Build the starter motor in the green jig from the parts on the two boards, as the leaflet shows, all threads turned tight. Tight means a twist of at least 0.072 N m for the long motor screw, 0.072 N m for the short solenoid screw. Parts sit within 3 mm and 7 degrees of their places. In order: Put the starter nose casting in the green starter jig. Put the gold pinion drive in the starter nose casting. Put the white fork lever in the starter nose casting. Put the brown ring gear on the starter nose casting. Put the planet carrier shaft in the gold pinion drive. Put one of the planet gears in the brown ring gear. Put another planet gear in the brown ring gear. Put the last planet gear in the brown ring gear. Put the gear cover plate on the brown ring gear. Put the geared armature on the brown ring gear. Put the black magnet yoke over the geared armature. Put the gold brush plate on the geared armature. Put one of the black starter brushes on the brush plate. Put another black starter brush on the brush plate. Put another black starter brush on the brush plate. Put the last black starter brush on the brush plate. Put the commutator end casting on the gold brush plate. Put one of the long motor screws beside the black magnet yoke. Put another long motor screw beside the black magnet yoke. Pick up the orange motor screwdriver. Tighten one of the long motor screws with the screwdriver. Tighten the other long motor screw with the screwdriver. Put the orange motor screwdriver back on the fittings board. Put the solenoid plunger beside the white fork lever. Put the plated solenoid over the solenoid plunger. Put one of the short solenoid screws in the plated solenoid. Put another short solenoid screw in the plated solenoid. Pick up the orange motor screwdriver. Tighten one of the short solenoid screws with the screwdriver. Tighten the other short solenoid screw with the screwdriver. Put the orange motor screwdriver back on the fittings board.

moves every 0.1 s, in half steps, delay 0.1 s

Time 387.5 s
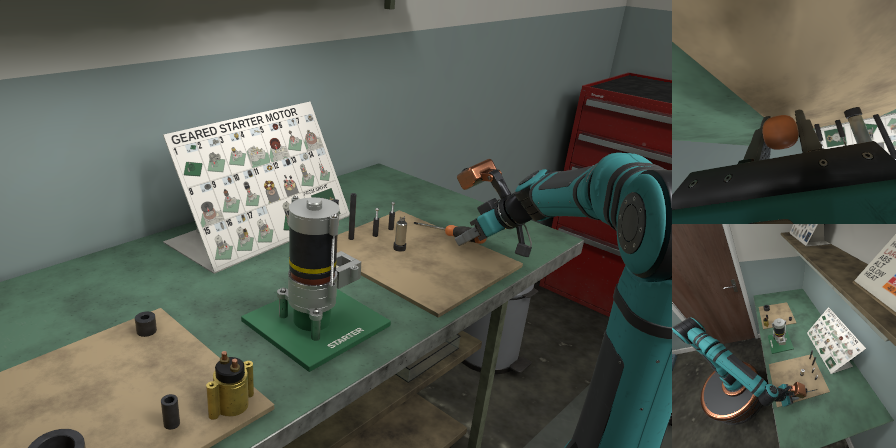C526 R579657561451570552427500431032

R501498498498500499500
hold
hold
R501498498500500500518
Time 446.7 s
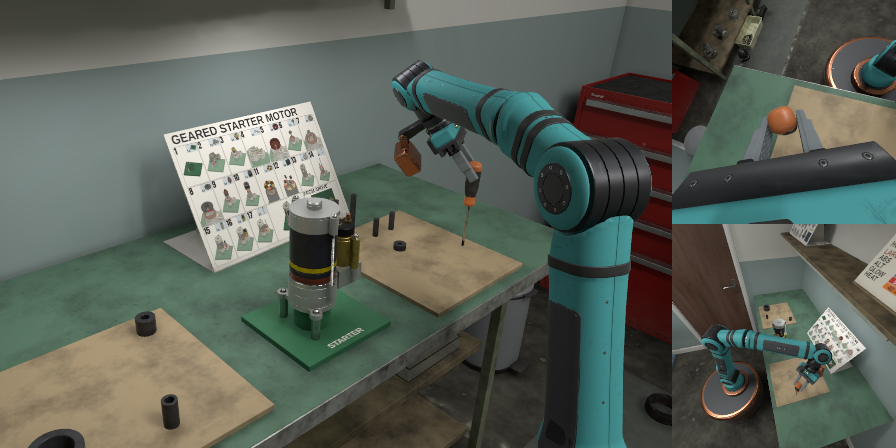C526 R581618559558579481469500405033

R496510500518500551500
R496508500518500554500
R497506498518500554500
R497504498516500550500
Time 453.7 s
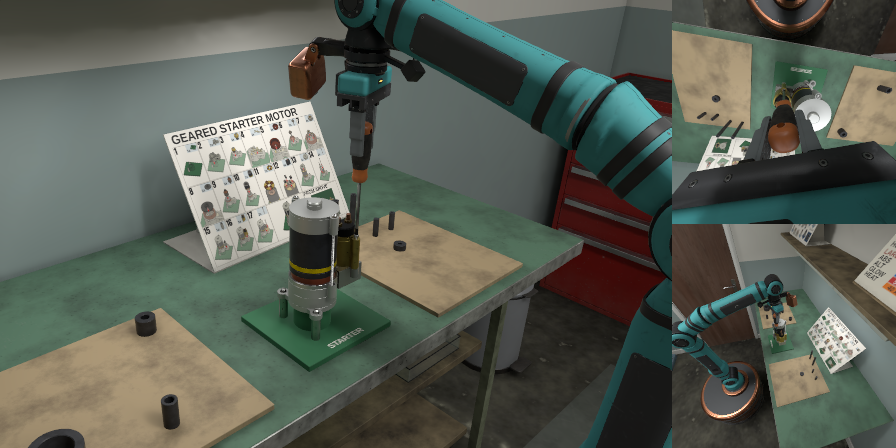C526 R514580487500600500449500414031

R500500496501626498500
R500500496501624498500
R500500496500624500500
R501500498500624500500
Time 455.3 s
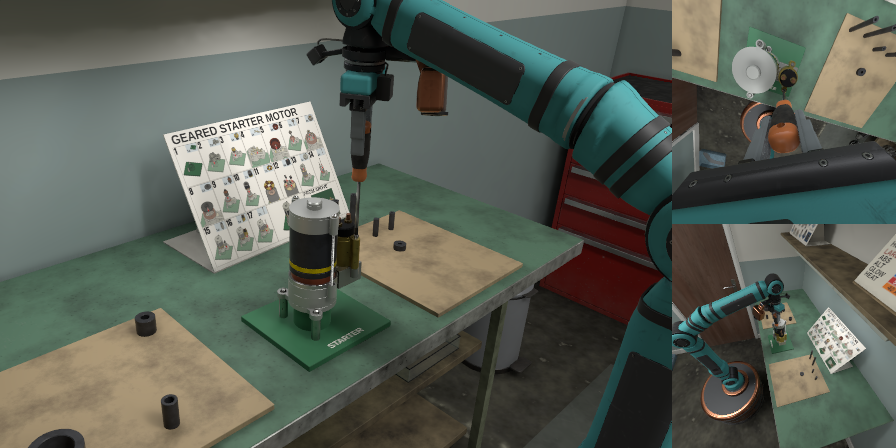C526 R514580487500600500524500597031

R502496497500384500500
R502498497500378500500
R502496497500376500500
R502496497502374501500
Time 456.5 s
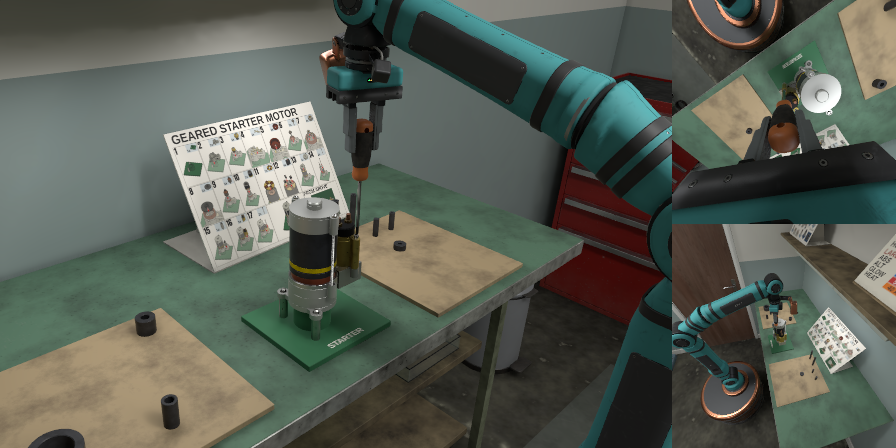C526 R514579487501600500415500448031

R503496499499376502500
R503496499499376502500
R502498501499376502500
R502498501500376500500
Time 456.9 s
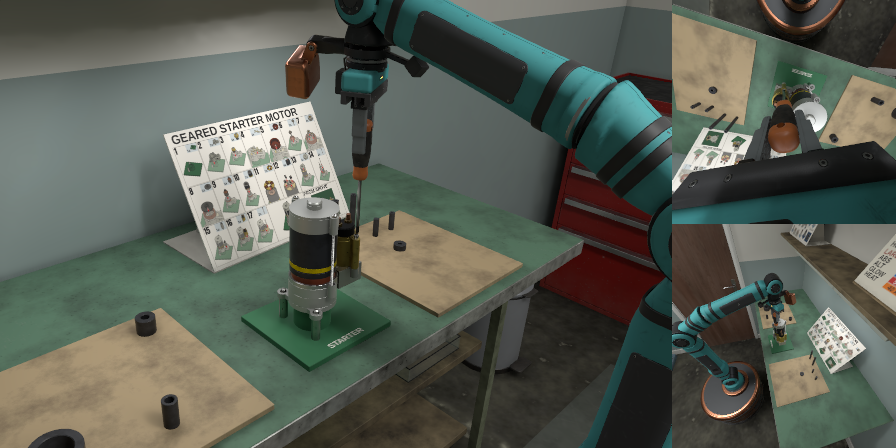C526 R514579487500600500480500402031

R502498501500376500500
R503498499500376500500
R503498499498376499500
R501498498498376499500
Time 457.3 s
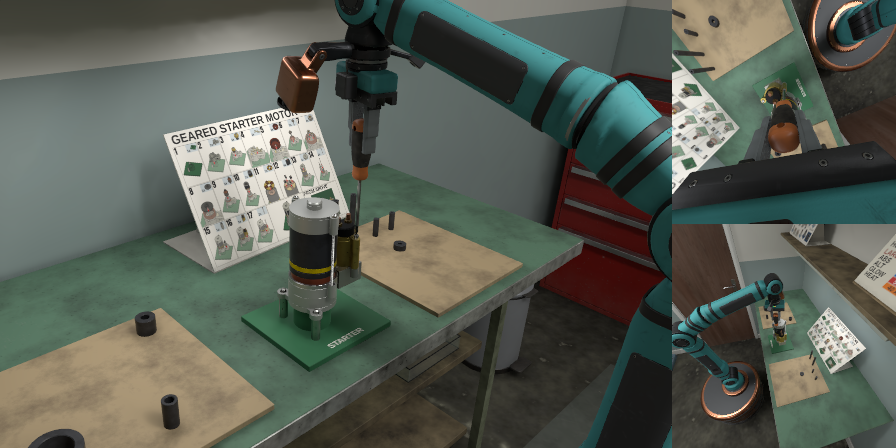C526 R514579487500600500557500418031

R500496500498374499500
R500496500500382500500
R500498500500420500500
R501500498
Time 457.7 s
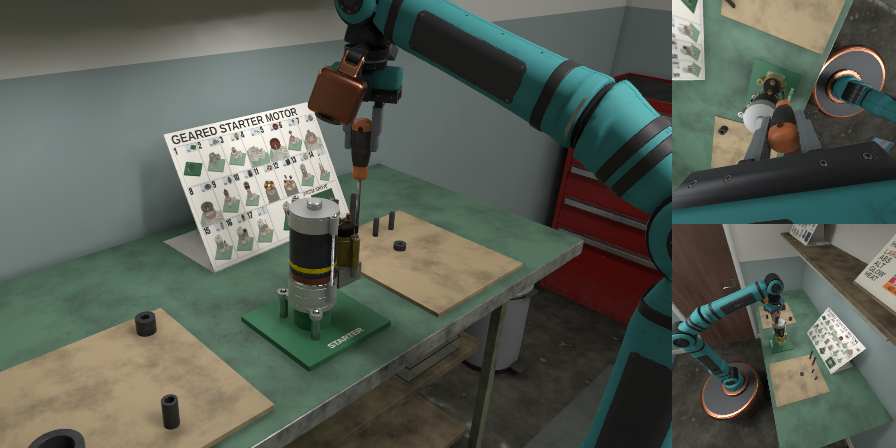C526 R514579487500600500598500482031

R501506498
R501508498
R503506499500500500500
R503502499
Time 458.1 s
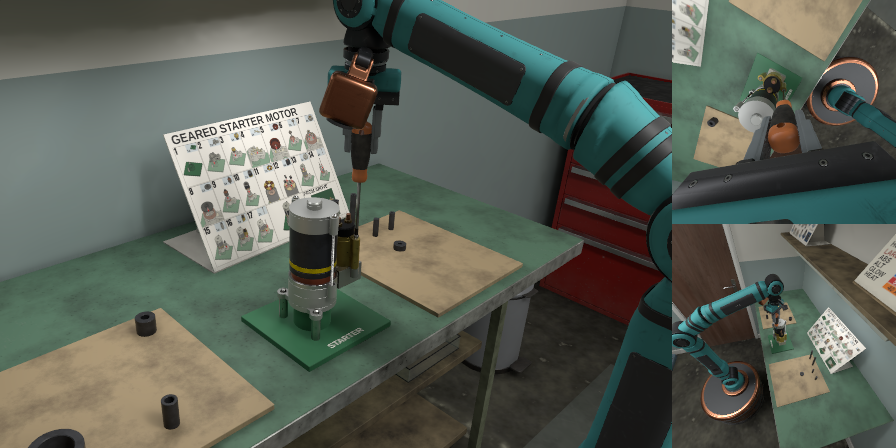C526 R514580487500600500599500490031

hold
hold
R501500498501544498500
R503500499501590498500
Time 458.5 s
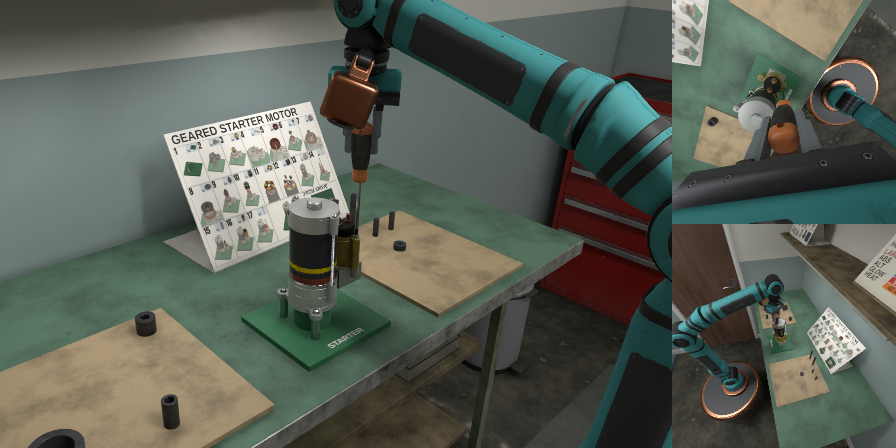C526 R514580487500600500599500489031

R504500497500620500500
R504500497502626501500
R505500496502628501500
R504500497501626498500
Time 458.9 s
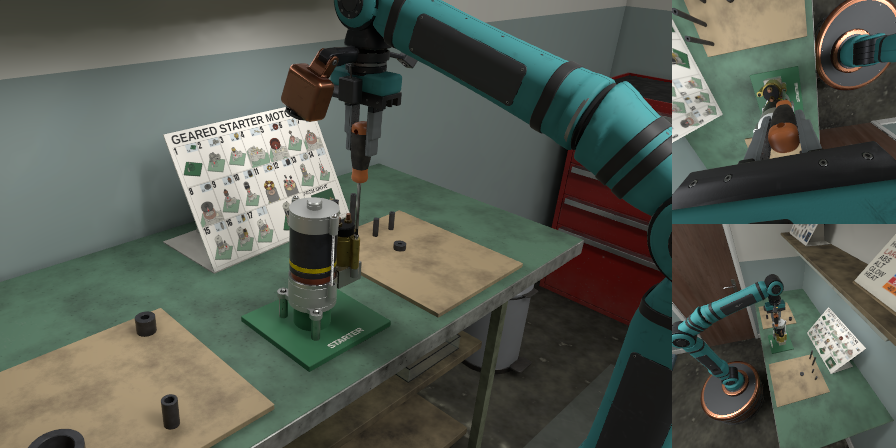C526 R514580487500600500565500424031

R504500497500626500500
R502500497501626498500
R502500497501626498500
R502500497501626498500
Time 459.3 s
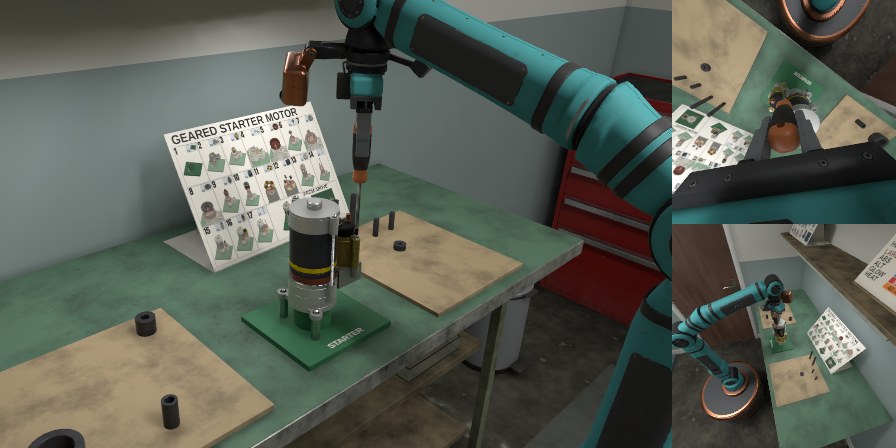C526 R514581487500600500489500401031

R502500497500626500500
R502500497500626500500
R500500496501626498500
R500500496501626498500
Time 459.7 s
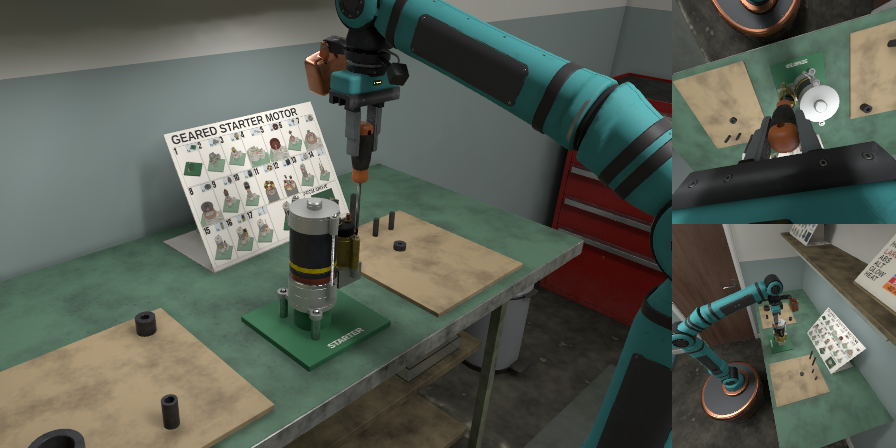C526 R514581487500600500420500441031

R499500497501626498500
R501500498500626500500
R501500498498626499500
R499500497498626499500
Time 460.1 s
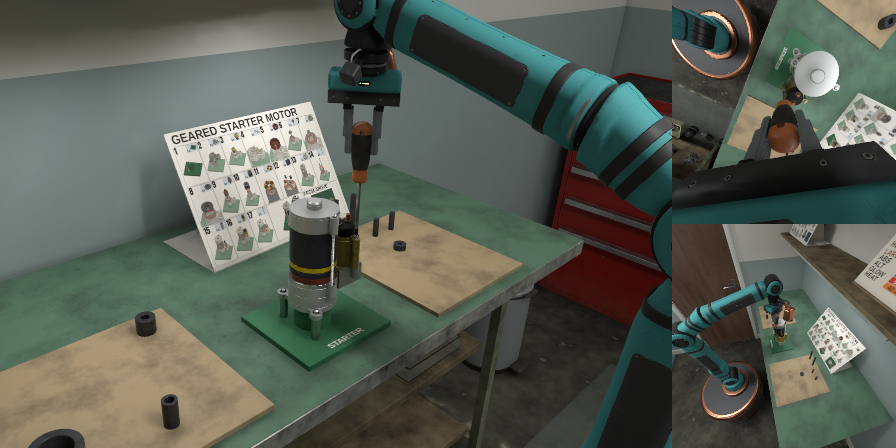C526 R514581487500600500402500519031

R499500497498626499500
R499500497500626500500
R500500500500626500500
R500500500500624500500
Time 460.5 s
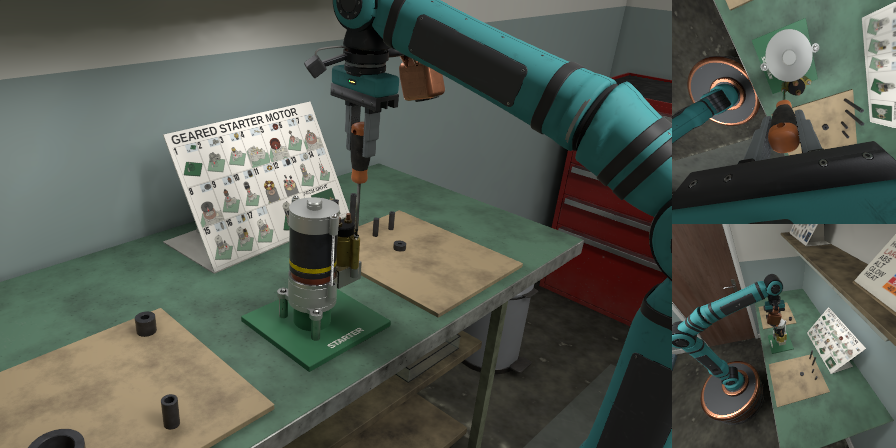C526 R514581487500600501447499585031

R500500500497624501500
R502500501499618502500
R503494499499578502500
R501490498500524500500
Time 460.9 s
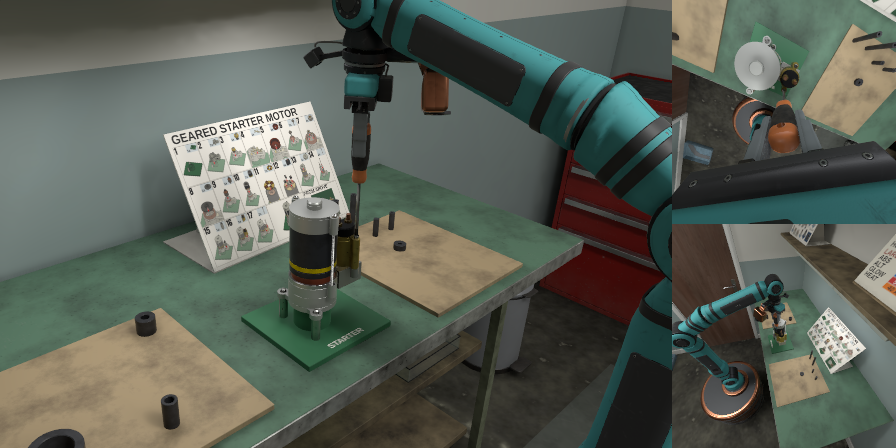C526 R514581487500600500522500598031

R501488498500458500500
R502492497500410500500
R502496497500384500500
R502498497500376500500
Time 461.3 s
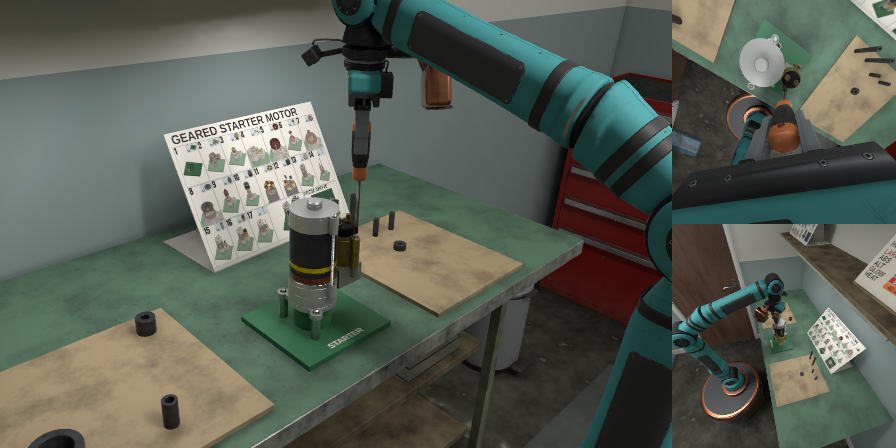C526 R514579487500600500492500600031

R502498497500376500500
R502496497500376500500
R502496497500376500500
R504496497499376502500
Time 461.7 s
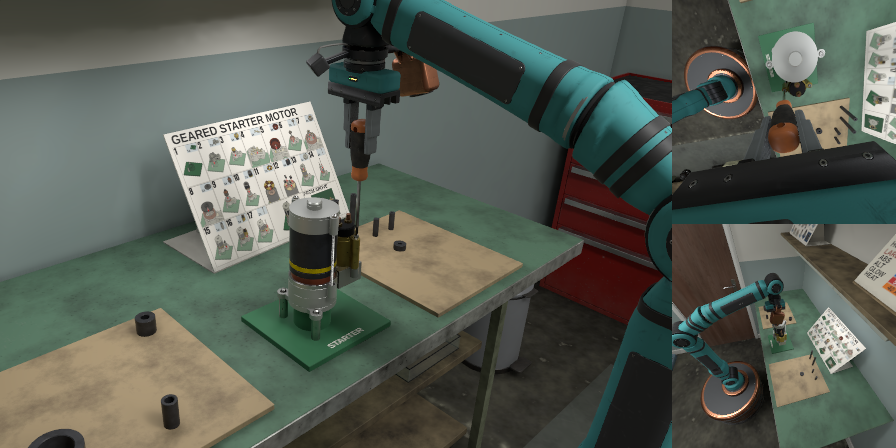C526 R514579487501600500422501563031

R504498497499376502500
R504498497501376503500
R503498499502374501500
R503498499500374500500
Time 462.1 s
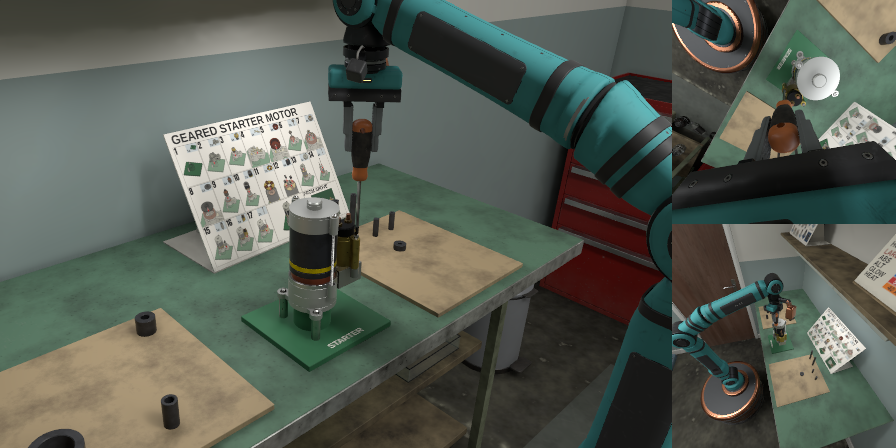C526 R514579487500600500401500486031

R503498499500376500500
R503498499499376502500
R504496500499376502500
R504496500500374500500
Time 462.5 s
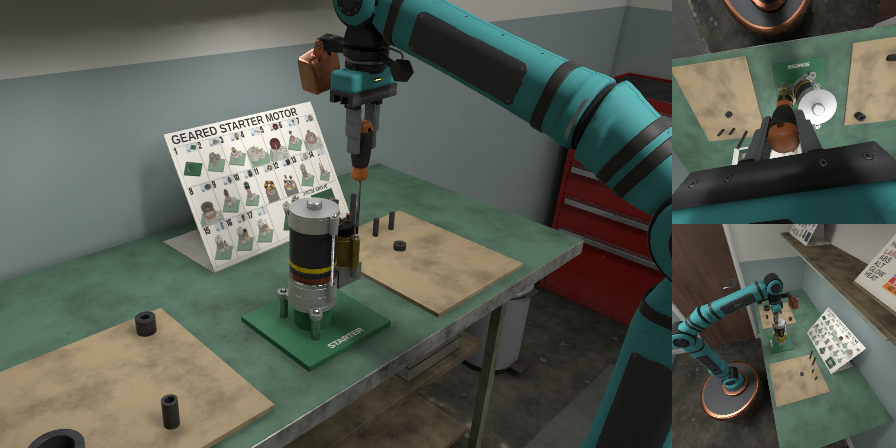C526 R514579487500600500442500418031

R503498499500374500500
R503498499498376499500
R503498499498376499500
R502496501498376499500
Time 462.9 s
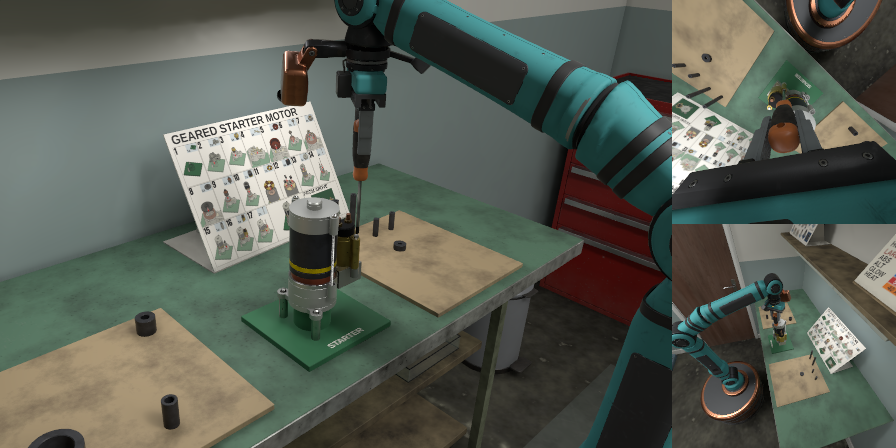C526 R514579487500600500520500402031

R500496500500376500500
R500498500498376499500
R500498500498376499500
R500498500498382499500
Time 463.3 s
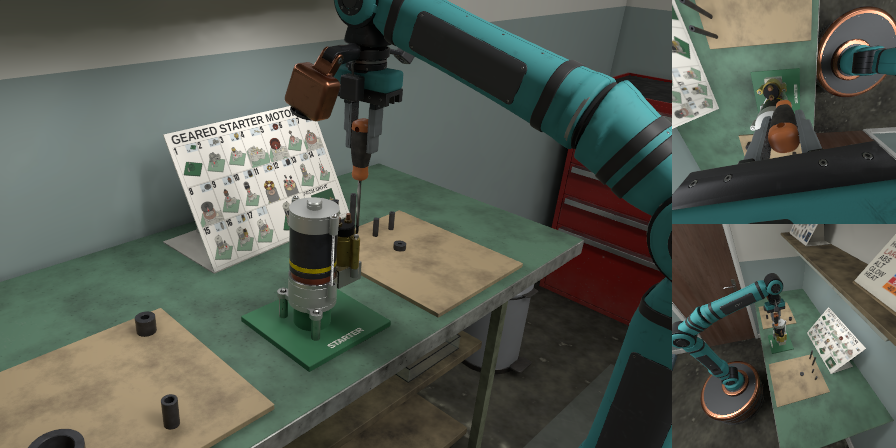C526 R514579487500600500585500447031

R501498498500420500500
R501500498
R501504498500492500500
R501508498
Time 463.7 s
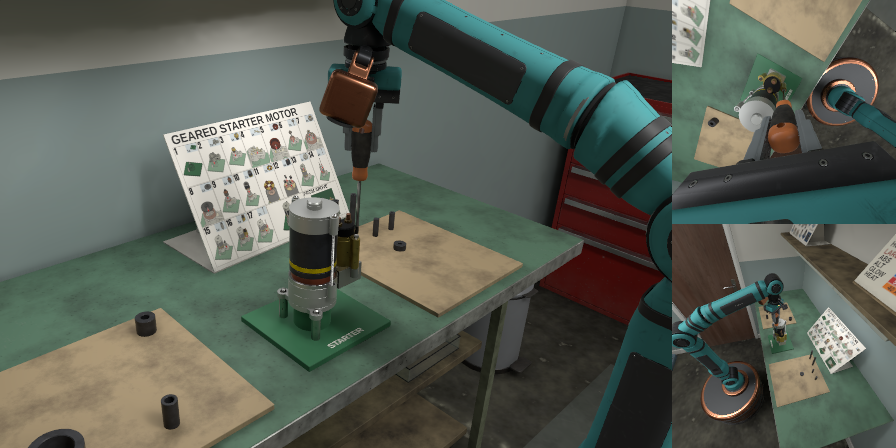C526 R514580487500600500599500490031

hold
hold
hold
R503500499500544500500
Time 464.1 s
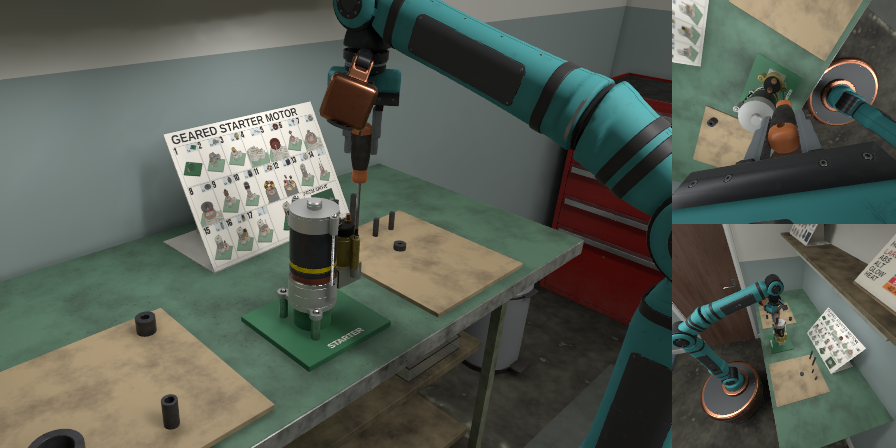C526 R514581487500600500600500490031

R504500497500590500500
R504500497500620500500
R504500497500626500500
R504500497500628500500
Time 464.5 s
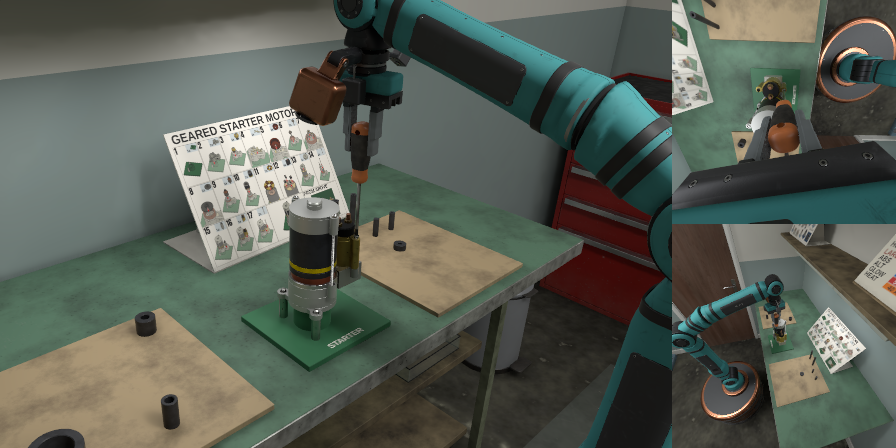C526 R514581487500600500579500439031

R504500497501628498500
R503500495501628498500
R503500495501626498500
R503500495501626498500
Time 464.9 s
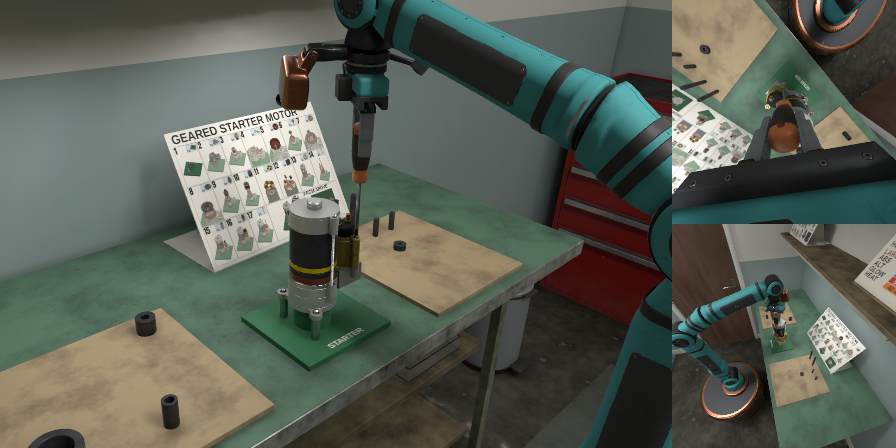C526 R514581487500600500509500400031

R502500497500626500500
R502500497500628500500
R502500497500628500500
R500500496501626498500
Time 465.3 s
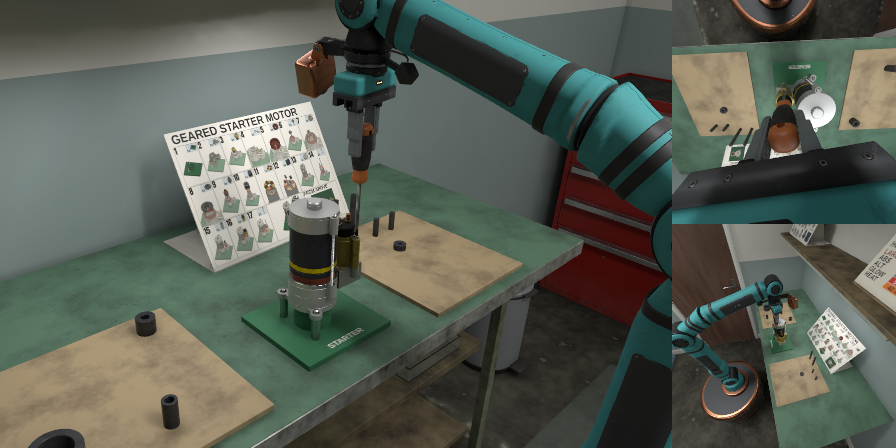C526 R514581487500600500433500425031

R499500497499626497500
R499500497498626499500
R501500498498628499500
R499500497500628500500
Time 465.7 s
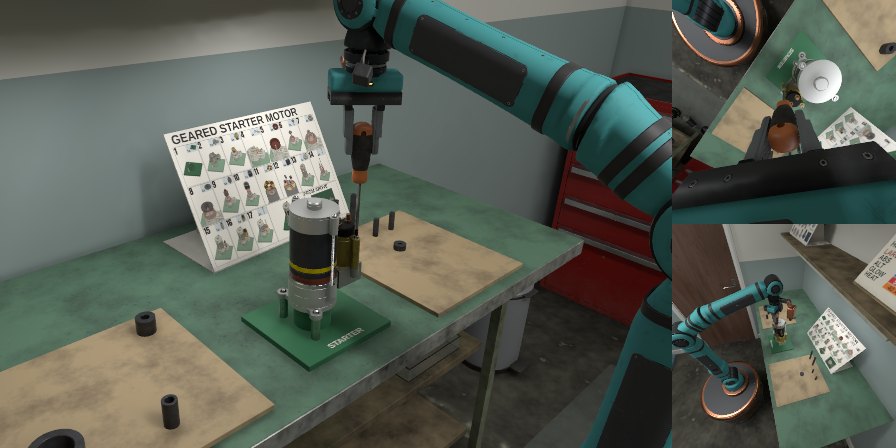C526 R514581487500600500400500498031

R499500497500626500500
R499500497498626499500
R500500500498626499500
R500500500498626499500
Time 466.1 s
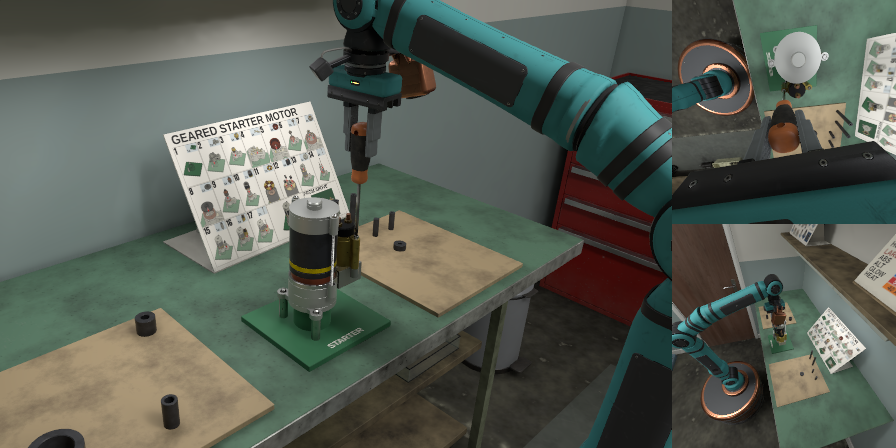C526 R514581487500600501430500572031

R501500498500626500500
R501500498500626500500
R501500498500618500500
R500494500499578502500
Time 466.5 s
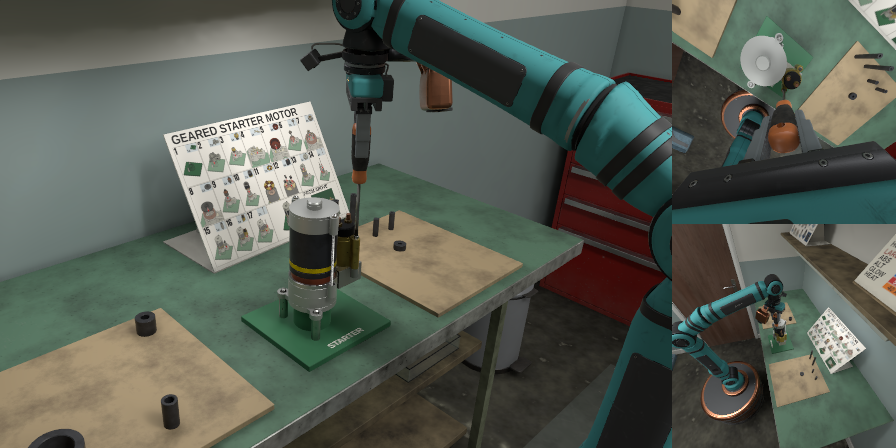C526 R514581487500600501505499600031

R501490498499526502500
R501488498499460502500
R502492497499410502500
R502496497500382500500
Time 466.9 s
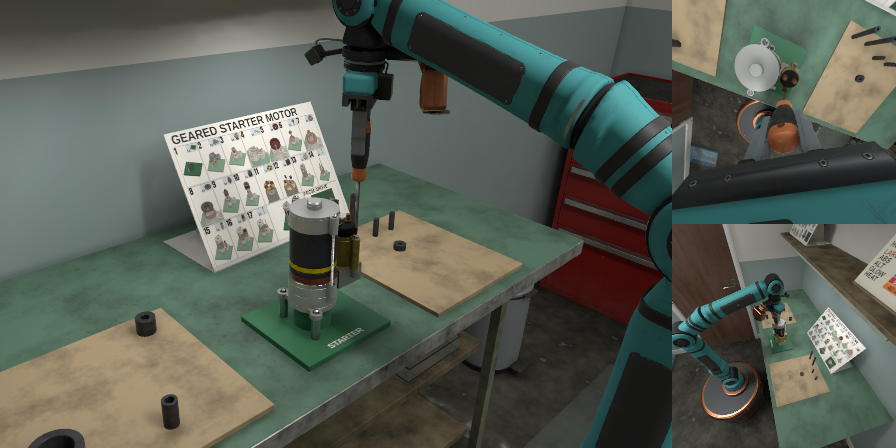C526 R514580487500600500511500599031

R502498497500376500500
R504496497502376501500
R504496497502376501500
R504496497502376501500
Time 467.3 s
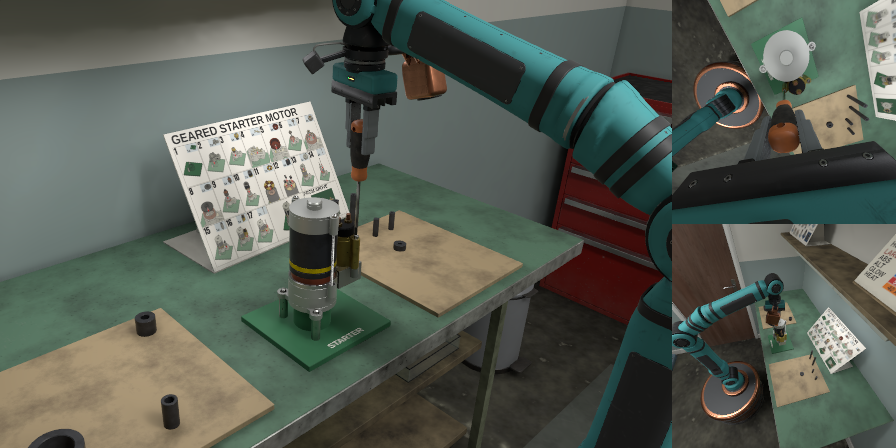C526 R514580487500600500436500577031

R502498497500376500500
R504498497500376500500
R504498497500374500500
R504498497500374500500
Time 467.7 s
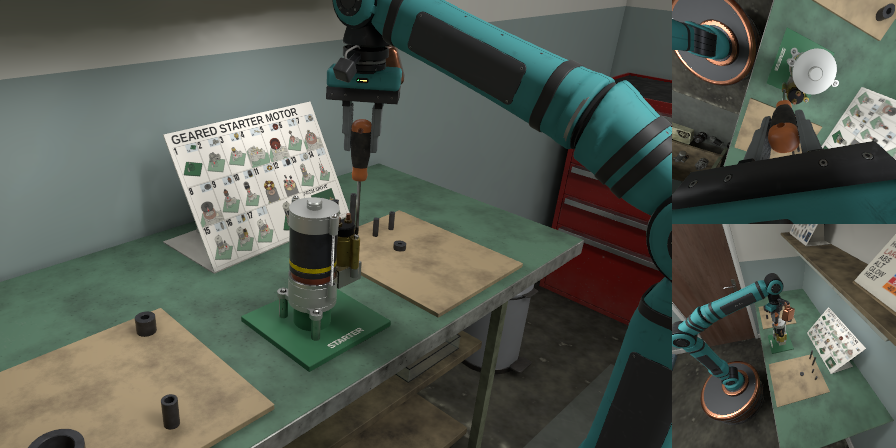C526 R514580487501600500400501506031

R503498499500376500500
R503498499499376502500
R504496500499376502500
R504496500499376502500
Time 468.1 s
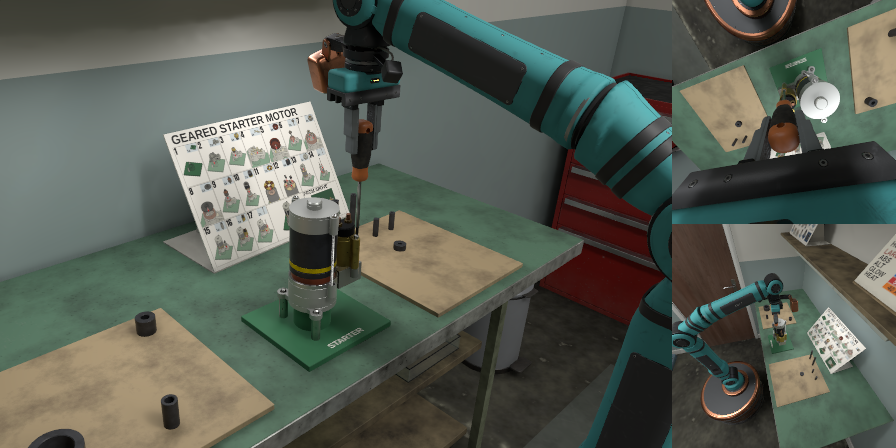C526 R514580487501600500427500432031

R503498499500376500500
R502498501500376500500
R502498501498376499500
R502496501497376501500
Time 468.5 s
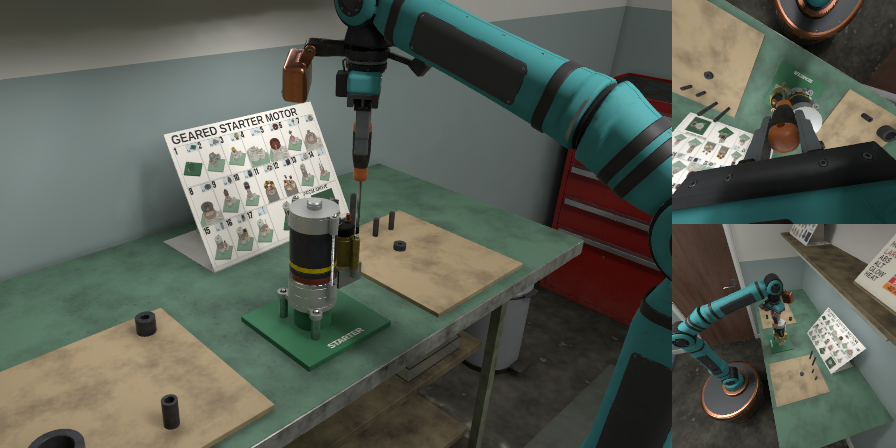C526 R514580487500600501499501400031

R501498498497374501500
R501498498500374500500
R501498498500376500500
R500496500500376500500
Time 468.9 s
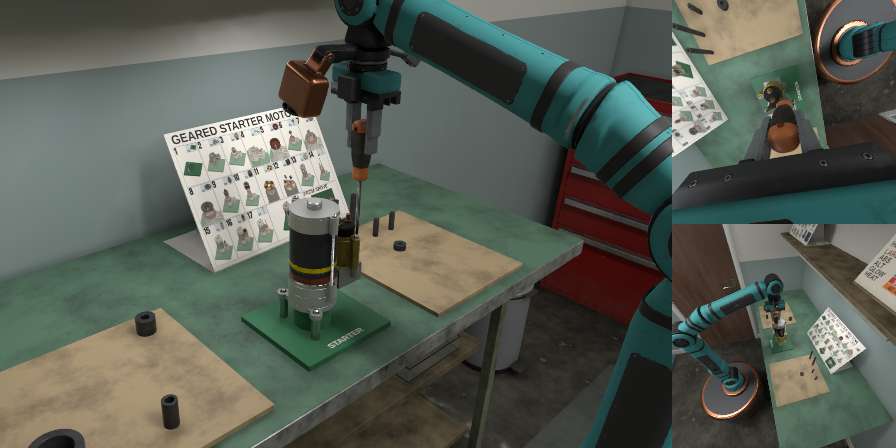C526 R514580487500600500573500431031

R500498500498382499500
R500498500500420500500
R501500498500464500500
R501504498500492500500
